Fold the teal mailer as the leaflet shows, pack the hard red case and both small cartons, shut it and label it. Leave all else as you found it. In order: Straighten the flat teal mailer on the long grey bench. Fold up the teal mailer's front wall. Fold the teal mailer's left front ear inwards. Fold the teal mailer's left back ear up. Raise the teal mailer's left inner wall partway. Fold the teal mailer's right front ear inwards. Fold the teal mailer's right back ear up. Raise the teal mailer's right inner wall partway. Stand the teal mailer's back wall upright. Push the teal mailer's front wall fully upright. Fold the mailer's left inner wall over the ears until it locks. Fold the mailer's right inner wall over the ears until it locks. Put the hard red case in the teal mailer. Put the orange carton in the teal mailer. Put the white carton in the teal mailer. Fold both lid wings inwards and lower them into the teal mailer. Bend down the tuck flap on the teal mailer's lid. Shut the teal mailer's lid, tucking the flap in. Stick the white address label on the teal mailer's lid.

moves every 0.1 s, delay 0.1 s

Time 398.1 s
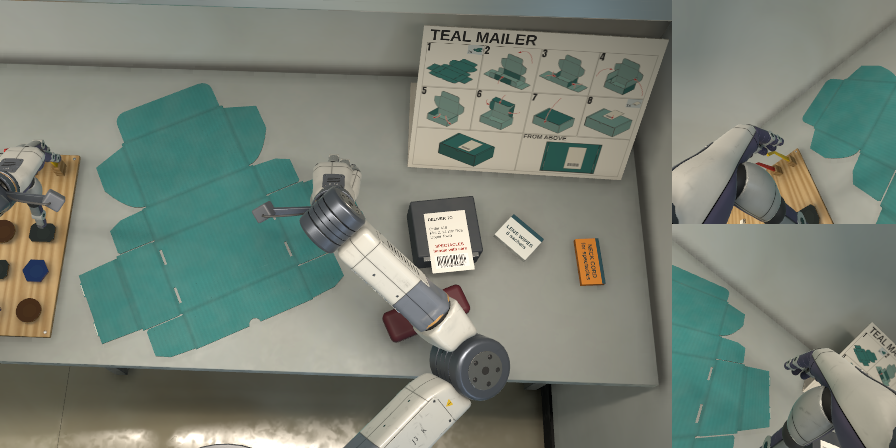C570 R493800366500600500503500600096t515488623i521606624m504606625r487607622l472604602e548794297 L376796369500600500497500400096t515512623i521394624m504394625r487393622l472396602e315789304

hold
R500499500 L500499500
R500495500e500495500 L500495500e500495500
R500489500e500489500 L500489500e500489500
R500482500e500482500 L500483500e500482500
R500478500e500478500 L500478500e500478500
R500474500e500475500 L500474500e501475501
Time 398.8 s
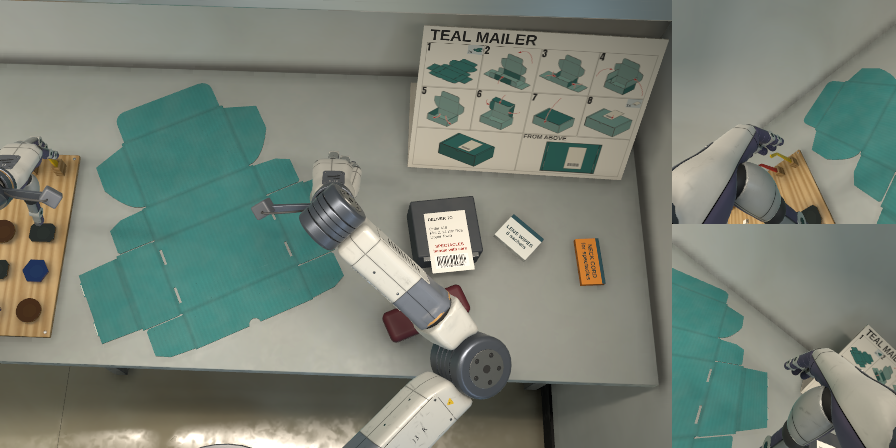C570 R493795366500600500503500600096t515488623i521606624m504606625r487607622l472604602e548788297 L376790370500600500497500400096t515512623i521394624m504394625r487393622l472396602e315783304

R500470500e499473501 L500469500e501472501
R500470500e499473501 L500470500e501473501
R500473500e500474500 L500473500e500474500
R500475500e500475500 L500476499e500476500
R500477500e501476499 L500477500e499476499
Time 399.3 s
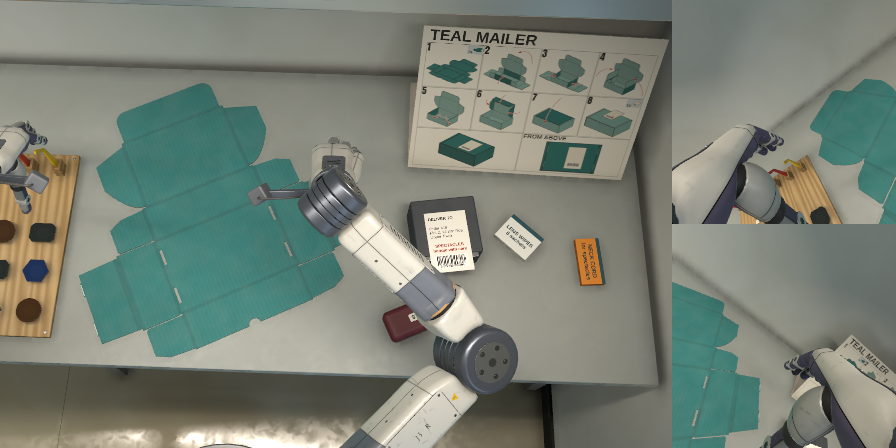C570 R493783366500600500503500600096t515488623i521606624m504606625r487607622l472604602e548778297 L376778370500600500497500400096t515512623i521394624m504394625r487393622l472396602e316772304

R500479500e500478500 L500479500e500478500
R500479500e500478500 L500479500e500478500
R500477500e500477500 L500477500e500477500
R500476500e500476500 L500476500e500476500
R500476500e500477500 L500476500e500477500
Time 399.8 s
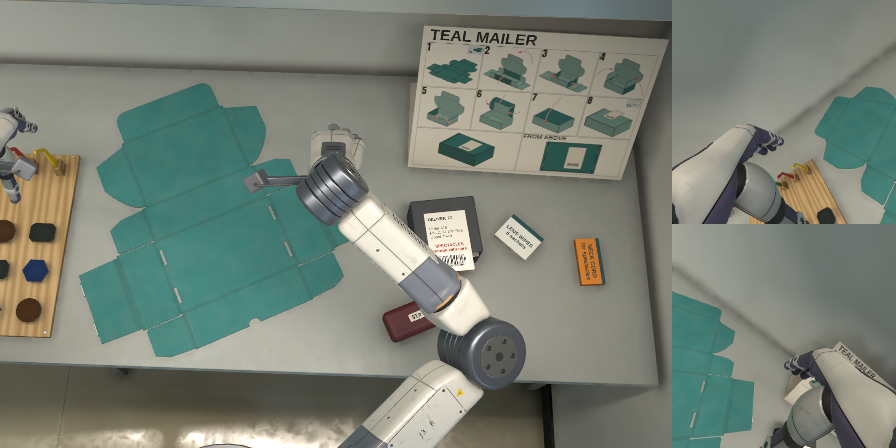C570 R493770366500600500503500600096t515488623i521606624m504606625r487607622l472604602e548764297 L376765370500600500497500400096t515512623i521394624m504394625r487393622l472396602e316758304

R500478500e500478500 L500478500e500478500
R500479500e500479500 L500479500e500479500
R500480500e500479500 L500479500e500479500
R500479500e500479500 L500479500e500479500
R500479500e500479500 L500479500e500479500
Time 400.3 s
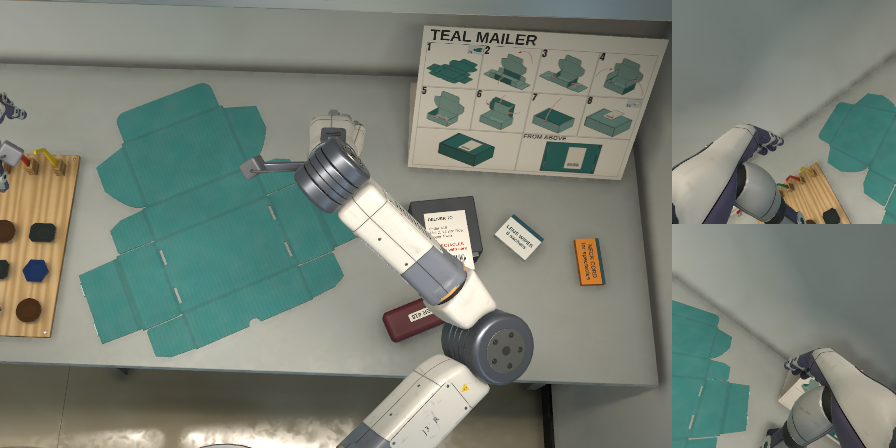C570 R493760366500600500503500600096t515488623i521606624m504606625r487607622l472604602e548755297 L376755369500600500497500400096t515512623i521394624m504394625r487393622l472396602e316750304

R500480500e500480500 L500480500e500480500
R500480500e500480500 L500480500e500480500
R500480500e500480500 L500481500e500480500
R500483500e501481499 L500483500e499481499
R500488500e502484498 L500488500e497483498
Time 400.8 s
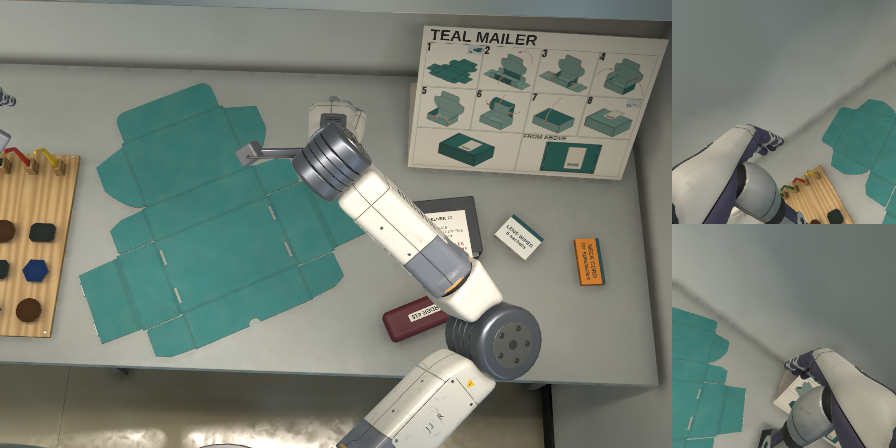C570 R493750366500600500503500600096t515488623i521606624m504606625r487607622l472604602e548745297 L376745369500600500497500400096t515512623i521394624m504394625r487393622l472396602e316740304

R500494500 L500494500e499490499
L500498500e500496500
Le501502501
hold
hold
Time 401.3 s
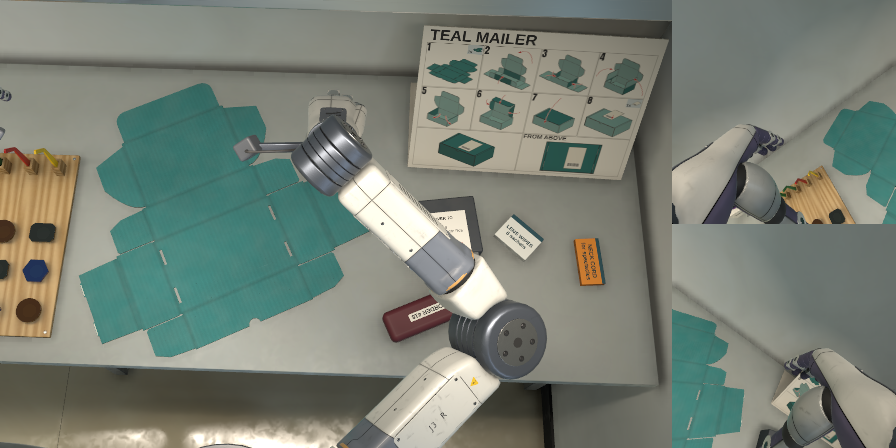C570 R493747366500600500503500600096t515488623i521606624m504606625r487607622l472604602e548741297 L376742369500600500497500400096t515512623i521394624m504394625r487393622l472396602e315736304

hold
B500498500
B500488500
R501500500 B500475500
B500466500
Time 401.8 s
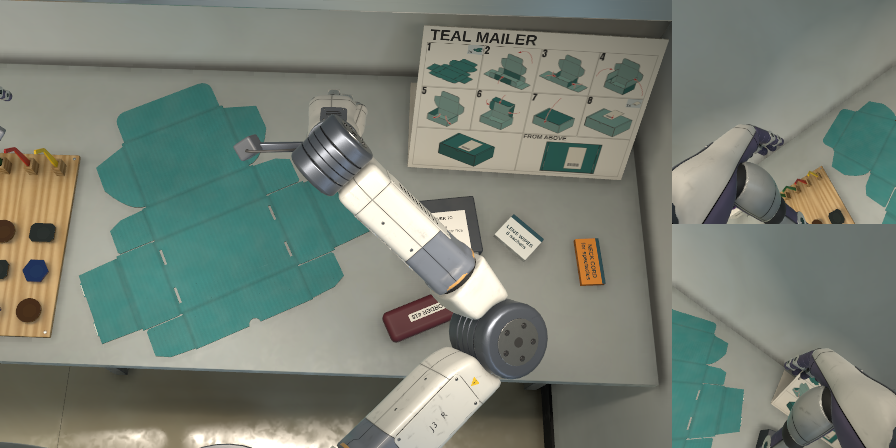C570 R494747366500600500503500600096t515488623i521606624m504606625r487607622l472604602e553741297 L377742369501600500497500400096t515512623i521394624m504394625r487393622l472396602e320736304

B500469500
B500482500
hold
hold
hold
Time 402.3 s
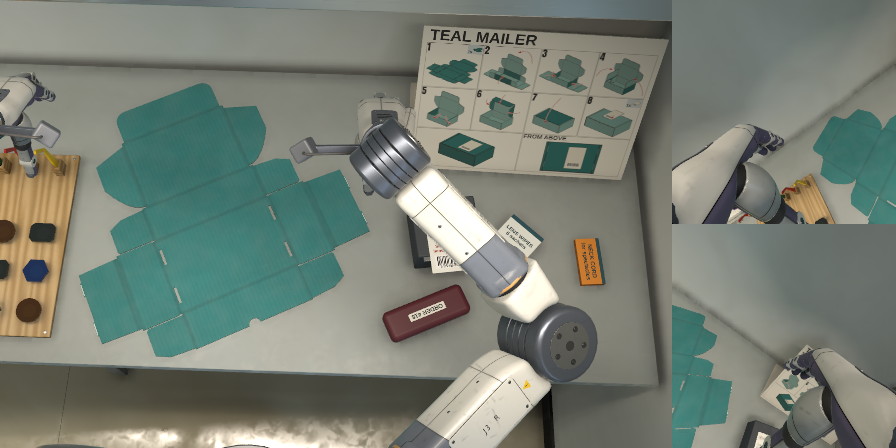C570 R509747365499600500504500600096t515488623i521606624m504606625r487607622l472604602e562741296 L391742369499600500496500400096t515512623i521394624m504394625r487393622l472396602e329736304

hold
hold
hold
hold
hold
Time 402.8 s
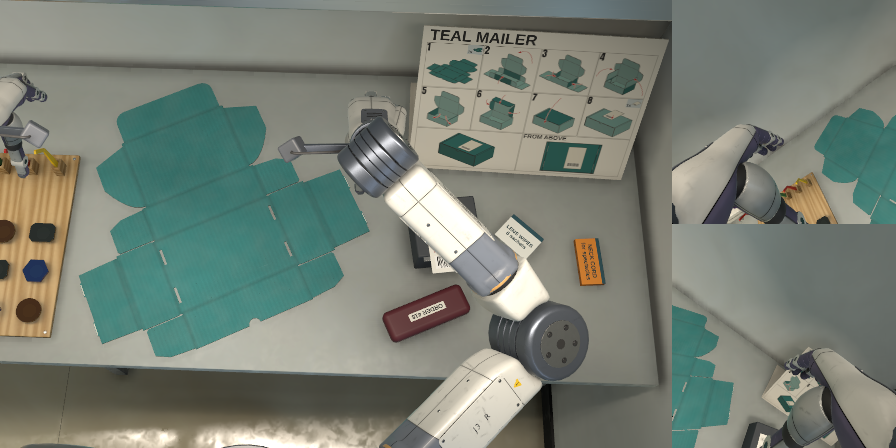C570 R506747365500600500503500600096t515488623i521606624m504606625r487607622l472604602e561741296 L389742369500600500496500400096t515512623i521394624m504394625r487393622l472396602e328736304

hold
hold
hold
R500501500
R496502500499499502500
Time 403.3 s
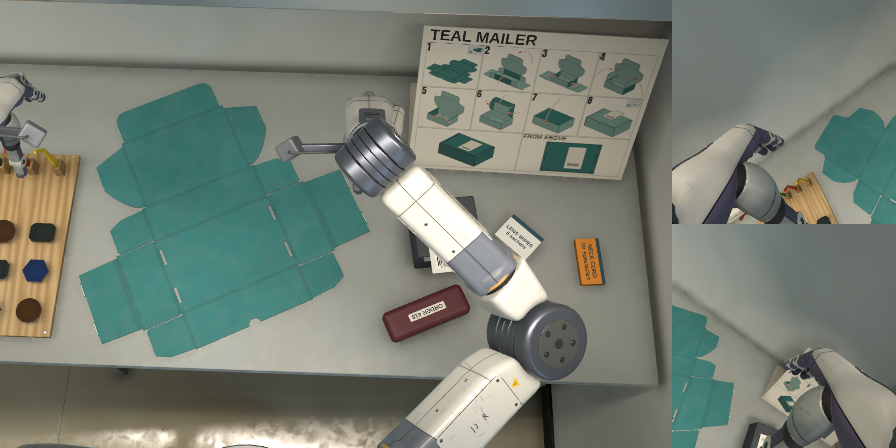C570 R506747365500600500503500600096t515488623i521606624m504606625r487607622l472604602e561741296 L388742369500600500497500400096t515512623i521394624m504394625r487393622l472396602e328736304

R492505499498499504500
R489507499496498507500e499502501
R485510498495498509500e500502500
R481512497493498512500e500502500
R476514495491498515500e500504500
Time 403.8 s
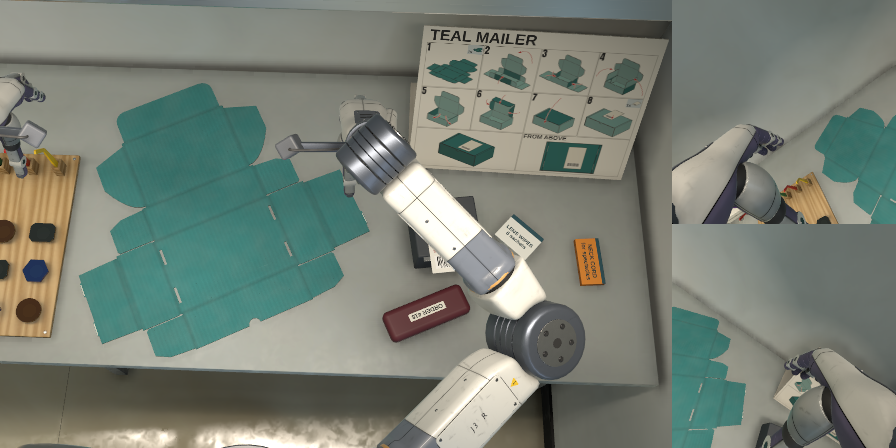C570 R501750365492600495501505600096t515488623i521606624m504606625r487607622l472604602e561742296 L388742369500600500497500400096t515512623i521394624m504394625r487393622l472396602e328736304

R472514494489498518500e500506500
R469514492488498520500e499507501
R467512491486499523500e498510501
R466509490484500525500e498510501
R464505489481502528500e499509500
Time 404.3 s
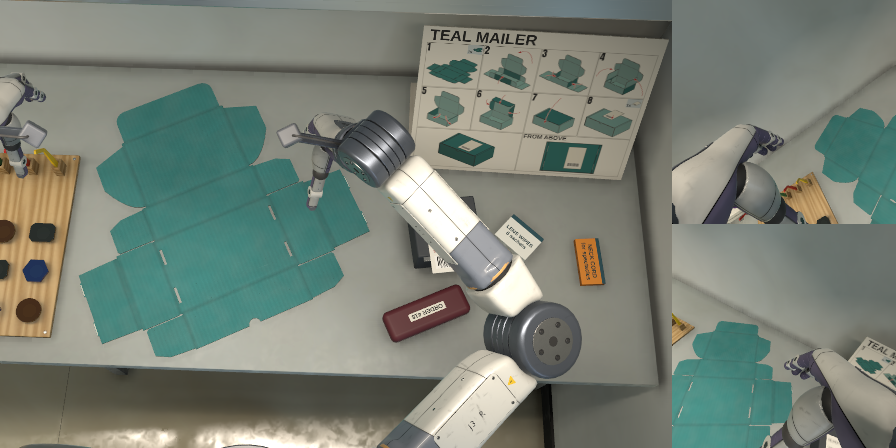C570 R486756360463590477494523597096t515488623i521606624m504606625r487607622l472604602e560745297 L388742369500600500497500400096t515512623i521394624m504394625r487393622l472396602e328736304

R464502489479504529500e499510500
R465496492476506531500e498510501
R467491495473507533500e498512500
R471487500471509534500e498513500
R476483506469512534500e498514499
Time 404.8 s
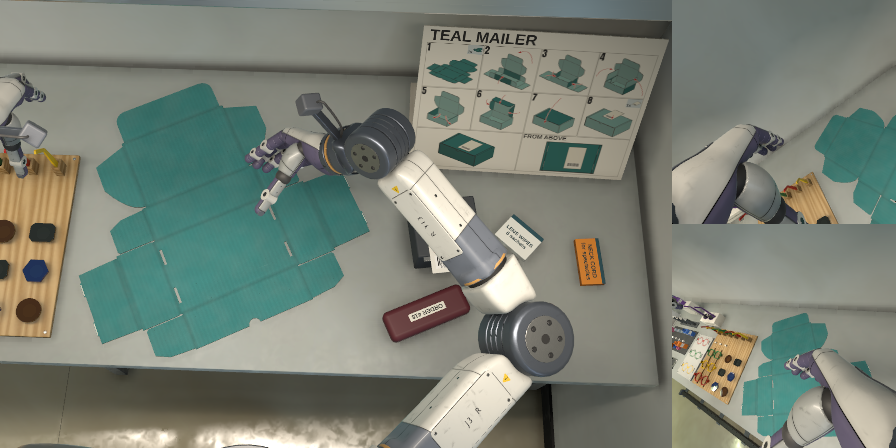C570 R465753355421540453479554581096t515488623i521606624m504606625r487607622l472604602e559751297 L388742369500600500497500400096t515512623i521394624m504394625r487393622l472396602e328736304

R482481513466514534500e498514499
R488477520463515535500e498512499
R494473529460516537500e497512500
R499468538458518538500e496511501
R505469545456518539500e494513502
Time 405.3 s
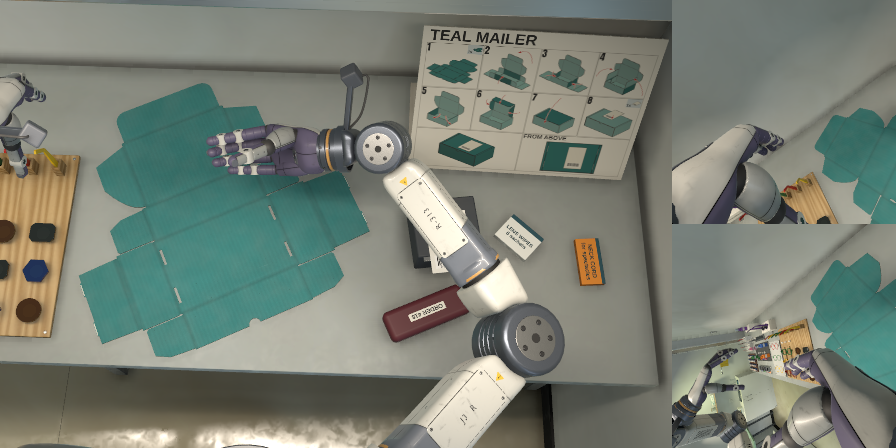C570 R458740363409470470459575552096t515488623i521606624m504606625r487607622l472604602e558756297 L388742369500600500497500400096t515512623i521394624m504394625r487393622l472396602e328736304

R513476550454518538500e494510503
R521488553451516538500e494511502
R526502555450515537500e494511502
R528517555448515537500e493513502
R529532552447514536500e494512501
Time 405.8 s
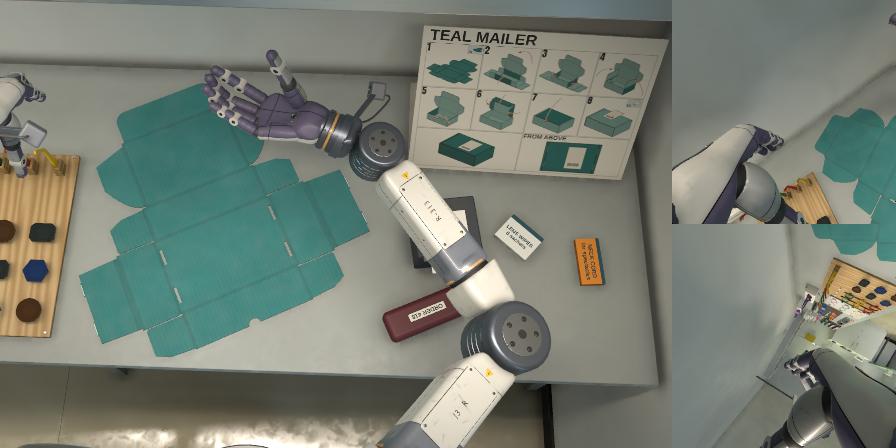C570 R468730394454425548418556508096t515488623i521606624m504606625r487607622l472604602e554762299 L388742369500600500497500400096t515512623i521394624m504394625r487393622l472396602e328736304

R527545545448512534500e494511501
R523556537448511534500e494511501
R519564528449511532500
R514570518449510531500
R509568509452509529500
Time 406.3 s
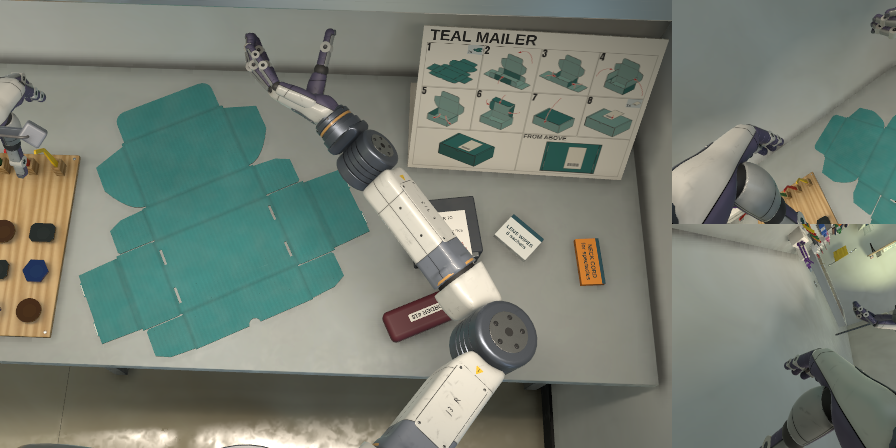C570 R482758415499483599400503500096t515488623i521606624m504606625r487607622l472604602e551768299 L388742369500600500497500400096t515512623i521394624m504394625r487393622l472396602e328736304

R505564502455509528500e493510501
R502555497460508526500e492512501
R499547494464507524500e492511501
R497539492468506522500e493508501
R495533490470505521500e494507501
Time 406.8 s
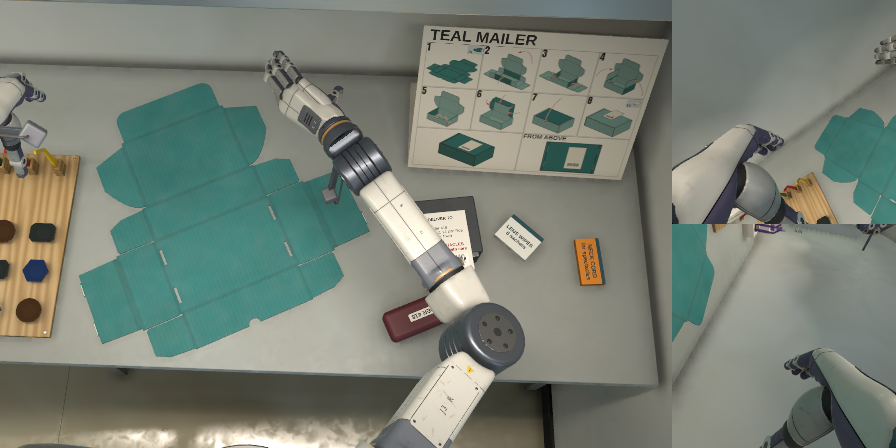C570 R484789414504553585409466525096t515488623i521606624m504606625r487607622l472604602e548772300 L388742369500600500497500400096t515512623i521394624m504394625r487393622l472396602e328736304

R493529488473504519500e494507501
R491524487476503517500
R490519487479502515500
R491516488481501514500
R492512489484501512500
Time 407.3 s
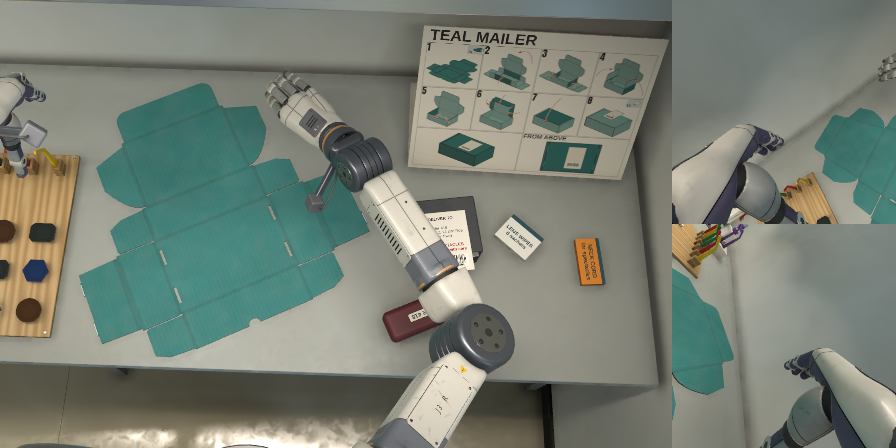C570 R479803407487582555423456547096t515488623i521606624m504606625r487607622l472604602e545775300 L388742369500600500497500400096t515512623i521394624m504394625r487393622l472396602e328736304

R493509491487501509500
R494506492490500507500
R495504495493500505500
R498502497496500503500
hold
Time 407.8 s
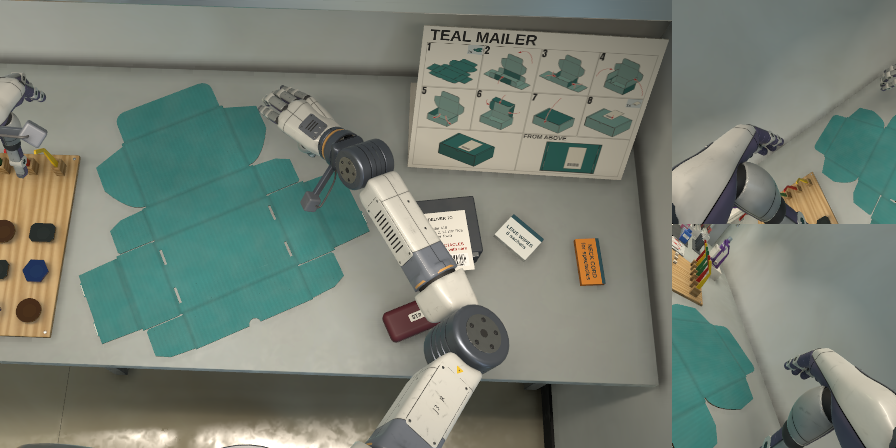C570 R476807403476588540429456555096t515488623i521606624m504606625r487607622l472604602e544776300 L388742369500600500497500400096t515512623i521394624m504394625r487393622l472396602e328736304

hold
hold
hold
Li499500500m500508500r500503501
Li497500500m500530494r500525500l501510505
Li495500500m501553474r501555484l504540505
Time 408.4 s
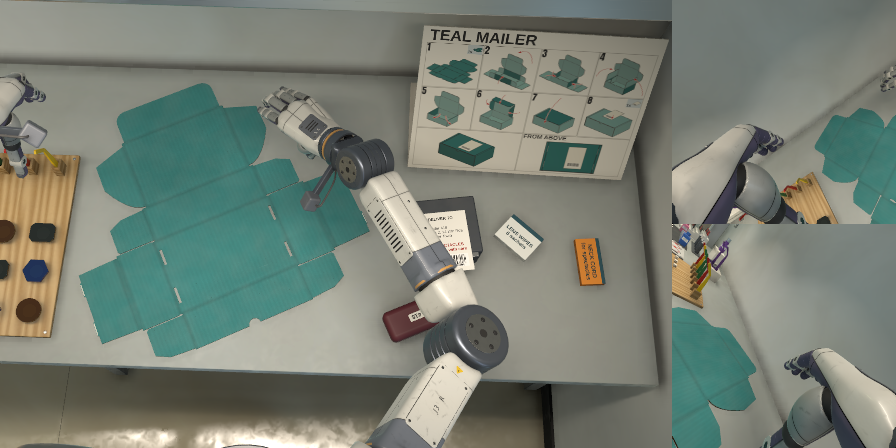C570 R475807402475589539430456556096t515488623i521606624m504606625r487607622l472604602e544776300 L388742369500600500497500400096t515512623i521394624m504398625r488395622l472396602e328736304

Li495500500m502552453r502560458l507563484
Lm502532456r502540445l506553458
Lr501514460l503526456
Lr501502483l501504471
Lr501500496
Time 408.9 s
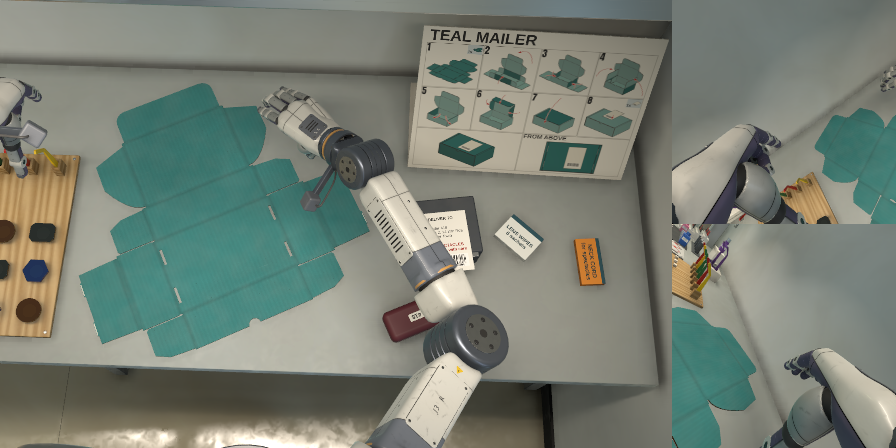C570 R475807402475589539430456556096t515488623i521606624m504606625r487607622l472604602e544776300 L388742369500600500497500400072t515512623i515395624m506456576r489460568l479462567e328736304

Lm500500499l500500496
Ri499500500m500491500r500498500 Lr500500499l500500498
Ri497500500m500470494r500475500l501490505
Ri495500500m501447474r501445484l504460505
Ri495500500m502448453r502440459l507437484
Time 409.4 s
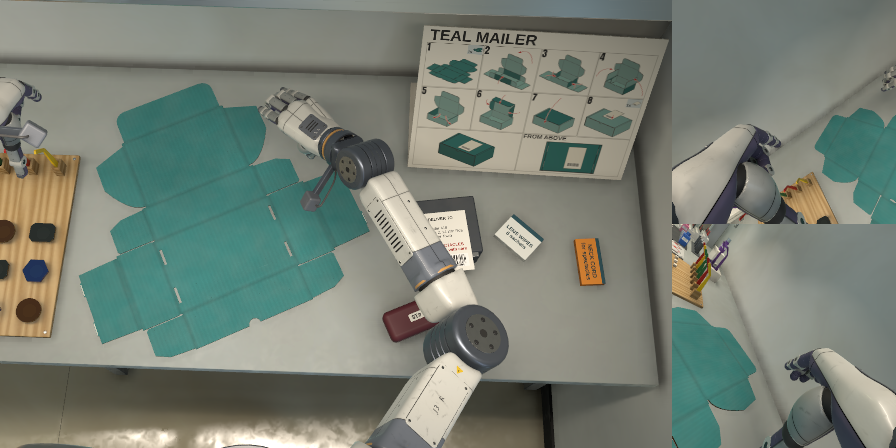C570 R475807402475589539430456556087t515488623i518606624m504576619r488580621l473592608e544776300 L388742369500600500497500400072t515512623i515395624m506456574r490460566l478461560e328736304

Rm502468456r502460446l506447458
Rl503474456
Rr501498482l501496471
hold
Rm500500499r500500498l500500496
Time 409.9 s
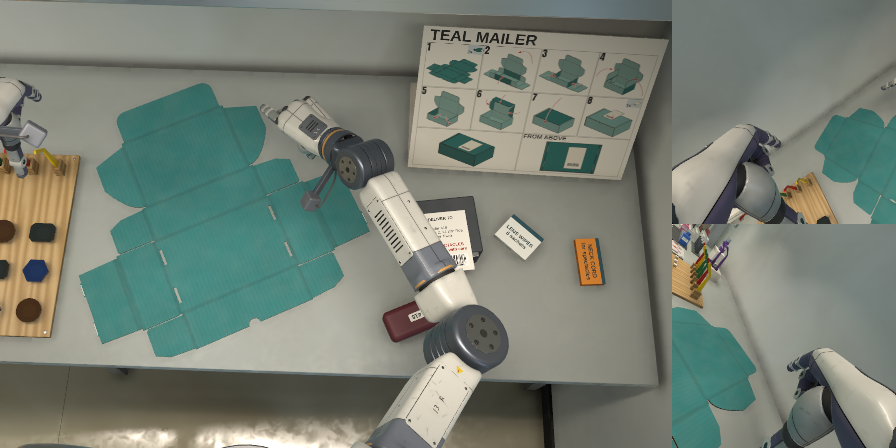C570 R475807402475589539430456556072t515488623i515605624m506544575r490540567l479539562e544776300 L388742369500600500497500400072t515512623i515395624m506456574r490460566l478461560e328736304

Rr500500499
Rl500500499
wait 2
R500504500t500508502i500486502 L503511493501502500500t500492502i500514502
R500509501t500512501i500483498 L507523486503503499500t500488501i500517498
R500514501i500484496 L510536478504505499500i500516496
R500516501t500510498i500488486 L512543474505506499500t500490498i500512486
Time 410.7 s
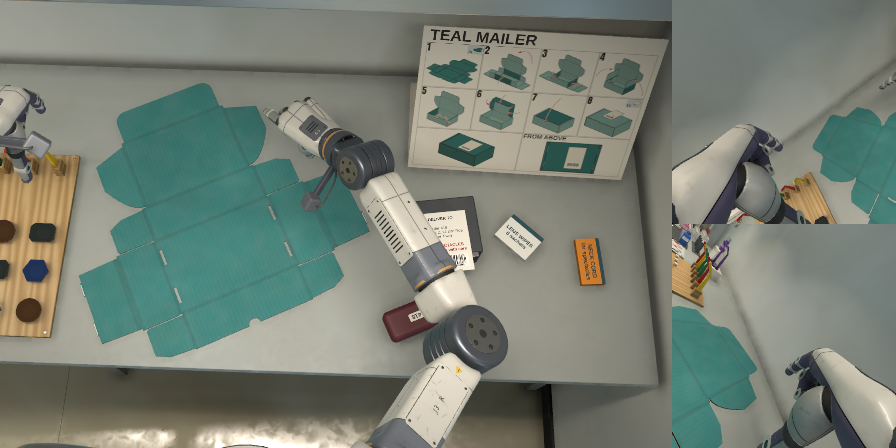C570 R476809403475589539430456556059t515494625i515593625m506544574r490540566l478539560e544777300 L390746367500600502494502400060t515506625i515407625m506456574r490460566l478461560e326738302

R501518500t500509494i501488485 L514547472505507499500t500491494i501512485
R501518500t500512487 L515548471505507498500t500488487
R501518500t501512484i501497494 L514548472505507498500t501488484i501503494
R500518501t501509490i500501499 L514548472505507499500t501491490i500499499
R500519501t500507498i501494498m500500499r500500499l501501498 L514548471505507499500t500493498i501506498m500500499r500500499l500499499e488516479
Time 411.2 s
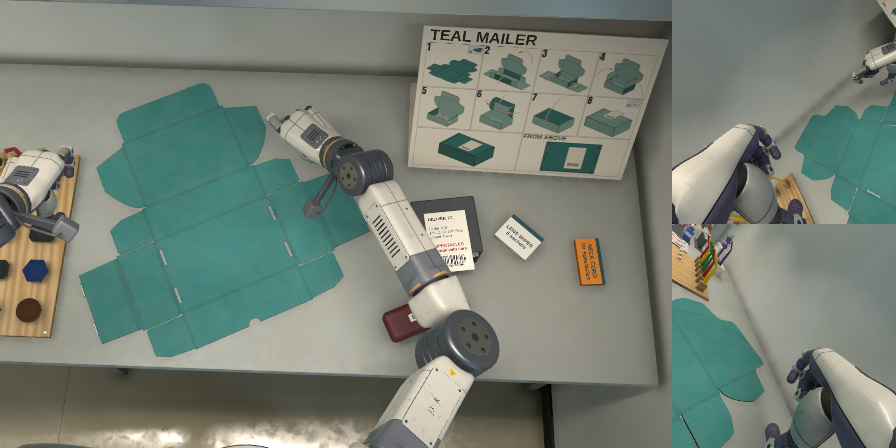C570 R476818403475589539430456556031t516514610i516577607m506544574r490540566l478539560e541782299 L397771352503599511483512402031t516486610i516423607m506456574r490460566l478461560e317751290

R500519500t500501498i500499500m500499500r500501500l501500500 L514548471505507498500t500499498i500501500m500501500r500499500
R501518500501501500500t499503498i500496499m500500499r500500499l500500499 L513547471505507498500t499497498i500504499m500500499r500500499
R501518500t500508496i501493498m500500497r500500497l500500498 L514547471506507499500t500492496i501507498m500500497r500500497l501500498
R500518500t500500498i500502500m500500501r500500501l500501500 L514547472506507499500t500500498i500498500m500500501r500500501l501501501
R499518500i499504501m500500501r500500501l500500501 L514548472505507498500i499496501m500500501r500500501
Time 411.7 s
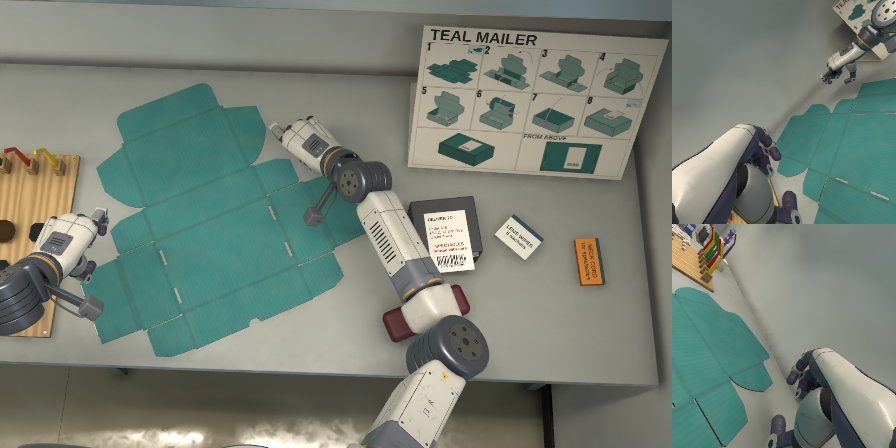C570 R476826403475588539430455556023t516520607i517572606m506544573r490540565l479539559e538786298 L403792340507598519473520406023t516480607i517428606m506456573r490460565l478460559e313758282

R500519500t500495500m500500502e494505500 L513549473505507498500t500505500m500500502
R500518500e493505500 L513549474505506499500
R500518500 L511551478504505499500
R500518500 L509553483504504499500e505524488
R500515500 L505555490
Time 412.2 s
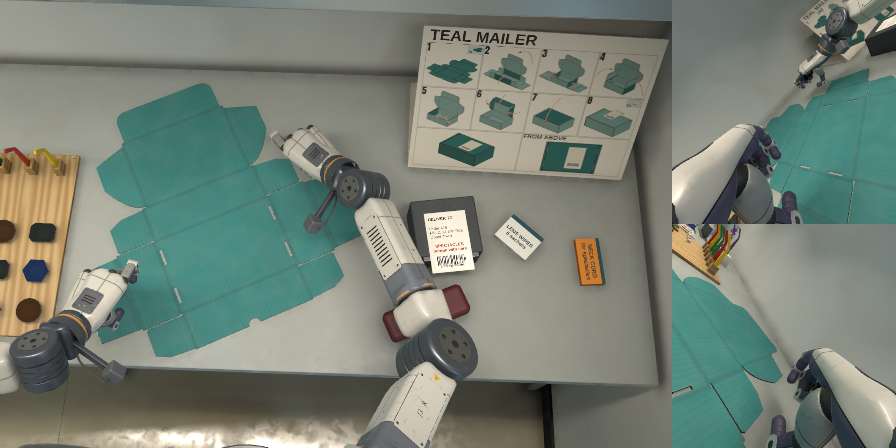C570 R476835403475588539430455556027t516517606i516576607m506543574r490540566l478539560e535789297 L410816327511596526463529411028t516483606i516424607m506456574r490460566l479461560e314771274

R500511501 L502554495
L500545498
R500503500 L500534499
L500518500
L500507500500501500500
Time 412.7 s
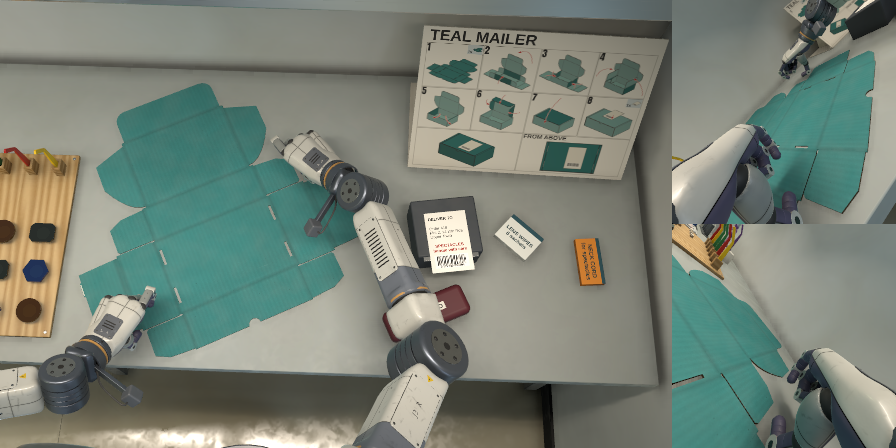C570 R476840403475588540430455556027t516517606i516576607m506543574r490540566l478539560e532792297 L411840324513595528462531413028t516483606i516424607m506456574r490460566l479461560e317782269

hold
hold
hold
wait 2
L500499501
hold
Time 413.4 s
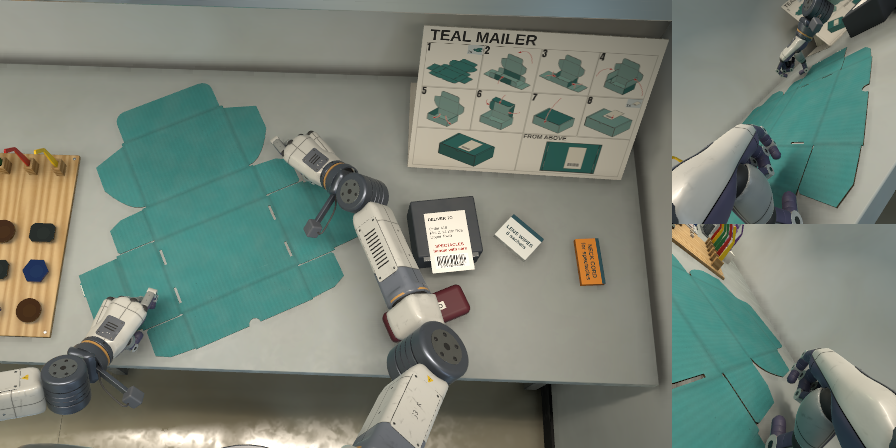C570 R476840403475588540430455556027t516517606i516576607m506543574r490540566l478539560e532792297 L411841324513595528461531413028t516483606i516424607m506456574r490460566l479461560e317781269

hold
hold
R500503500 L500504501
R500510499499499499500 L500511502
R500513498 L500513502
R500509499 L500509501
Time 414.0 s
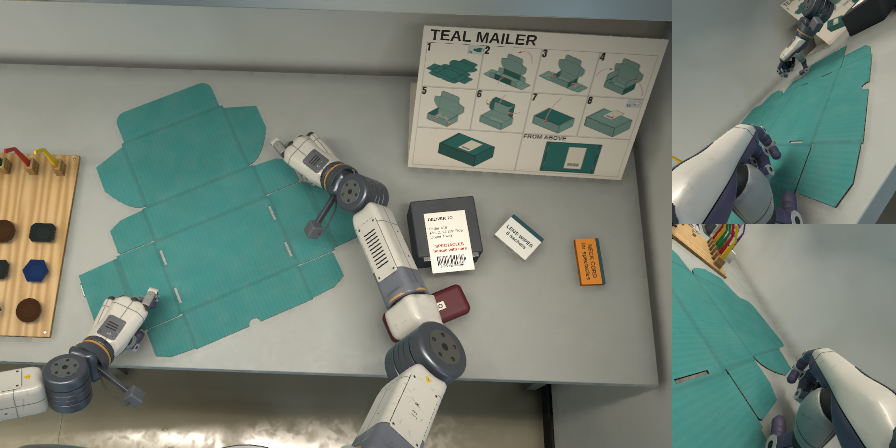C570 R476842403475589539430456556027t516517606i516576607m506543574r490540566l478539560e531792297 L411843325513595528461531413028t516483606i516424607m506456574r490460566l479461560e317782269

R499506498 L501504501
R499504496 L502503504
R499503494t502499500 L501502507
R501503493 L499502508
R504502491 L496502509
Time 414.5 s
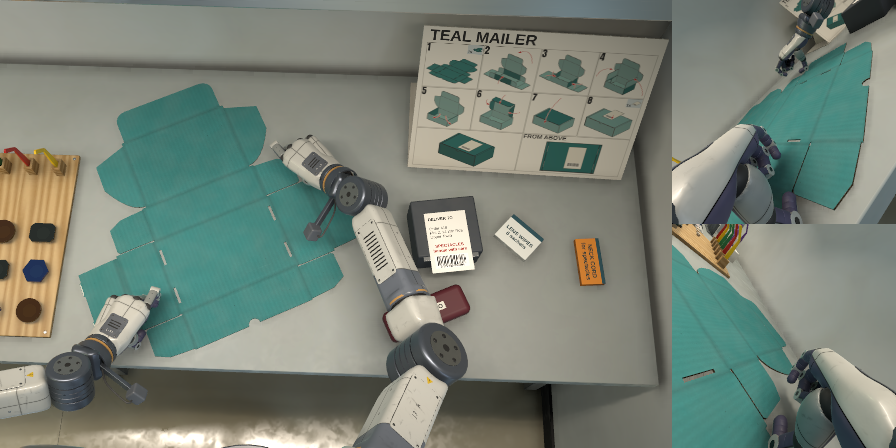C570 R476842401476589538429457556026t514519606i516576607m506543574r490540566l478539560e532792297 L412844326513595527461530413028t516483607i516424607m506456574r490460566l479461560e318783269

R509502488500500501500t503498500 L492501511
R513502485 L489501513
R516502481 L487501515t500499500
R517502478t502497500 L487501517
R517502477 L486501521
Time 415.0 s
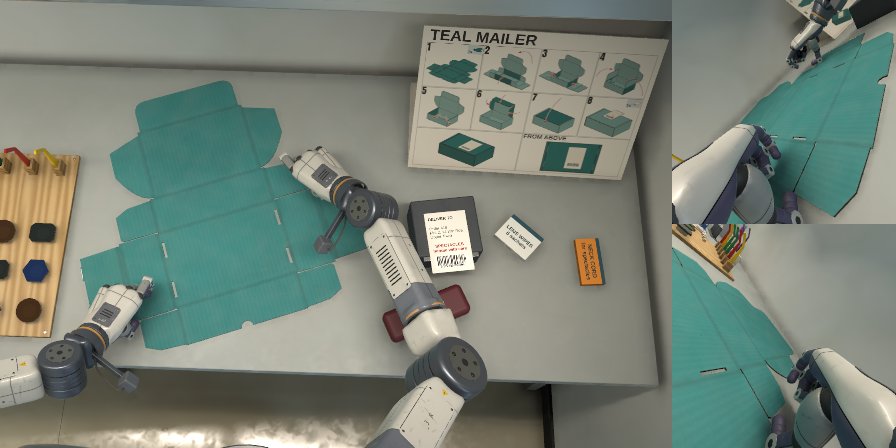C570 R481842395476589539429457556026t517518606i516576607m506543574r490540566l478539560e539793291 L407844331513595528461530413028t517483607i516424607m506456574r490460566l479461560e317781270

R517502478 L487501525
R515502481 L488501528t499500500
R513502484t500498500 L490501527t498500500
R511502487 L492501525
R509502490 L495501520
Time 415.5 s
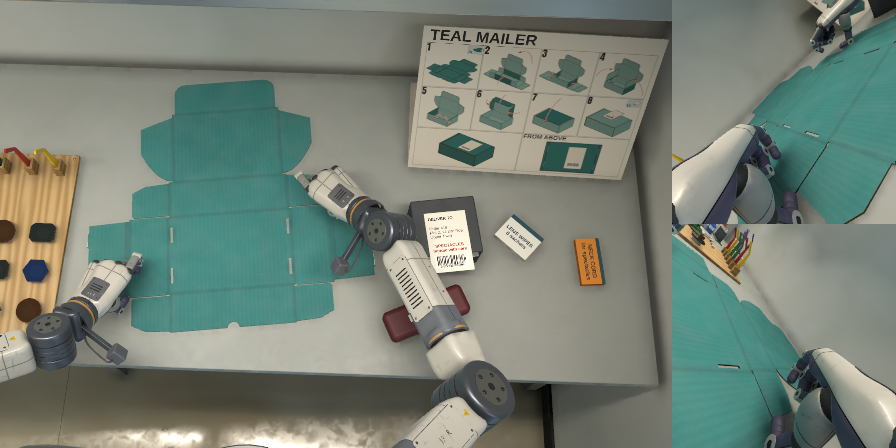C570 R488842385476589539429457556028t517517607i516576607m506543574r490540566l478539560e549793282 L402844343513595528461530413028t517483607i516424607m506456574r490460566l479461560e316778272

R505502494 L497501515
R503502497t500499500 L499501509
Rt499499500
Lt499499499
L500501501
hold
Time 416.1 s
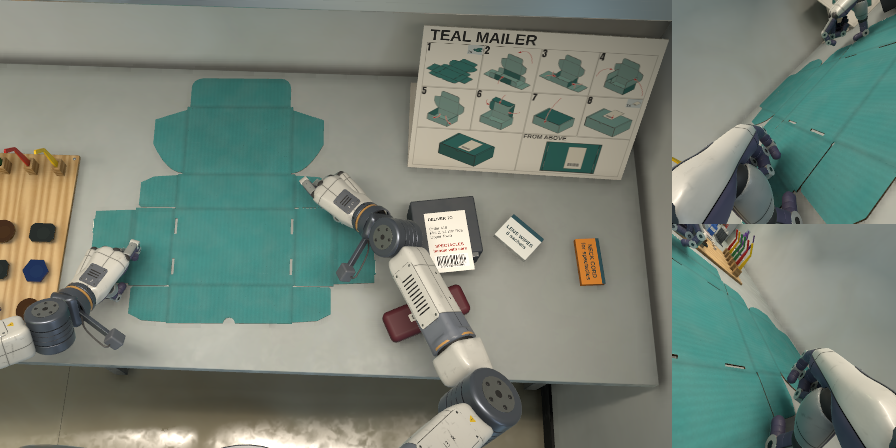C570 R490842383476589538429457556027t516517607i516576607m506543574r490540566l478539560e551793279 L400844348513595528461530413027t516482606i516424607m506456574r490460566l479461560e317777274

R500500500t499494504i499506506 L500499501
R500489499500499500500t498487514i499510516 L500488500
R497478499499497499500t498483516 L503476500500499500500t500501500
R486472496496490495500t499489512 L514468496500497500500t501501500
R475475492493483491500t500497504i500503502 L528469490499495500500
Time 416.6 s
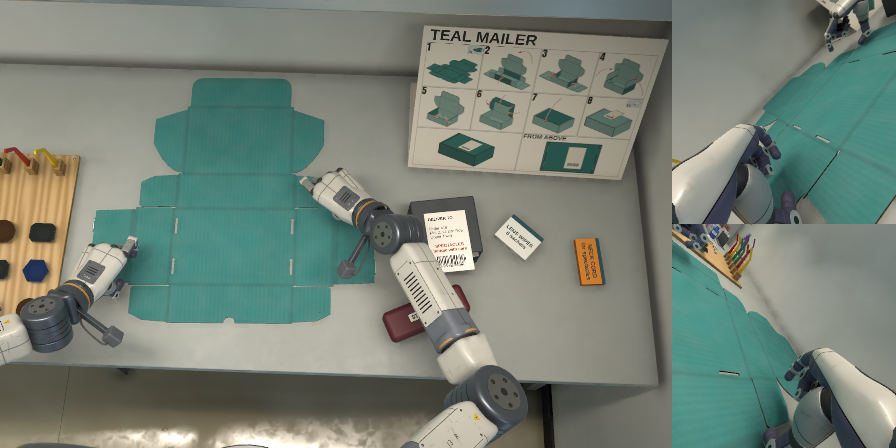C570 R489837383476590537427458554047t514503621i515587623m506543574r490540566l478539560e553791280 L401839348512595528462531413027t515482606i516424607m506456574r490460566l479461560e316775275

R468484489490478488500t501503501i500503501 L542480485498492501500e523520522
R467493489489477487500 L549493483498490501500e535531527
R466497489489476487500 L554501482498489501500e545539528
R467499489490476487500 L553502482497489501500e551540524
R466502488490476487500 L553502481497490501500e557539521
